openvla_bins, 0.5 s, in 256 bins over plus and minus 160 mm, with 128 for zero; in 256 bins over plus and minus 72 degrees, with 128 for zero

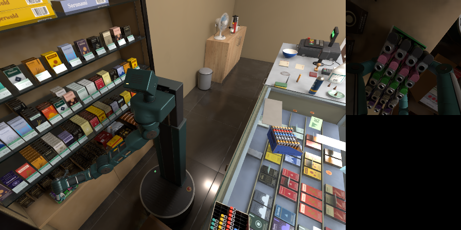R -721 522 1126, -10 67 73, 83 46 -31, 70, tips 0 -54 152, 33 19 151, -33 19 151. Base. Camera 1826, -5 -74 -67

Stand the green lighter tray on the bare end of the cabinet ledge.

128 129 129 128 128 128 179 128 110 129 151 141 131 104 141 131 128 128 128
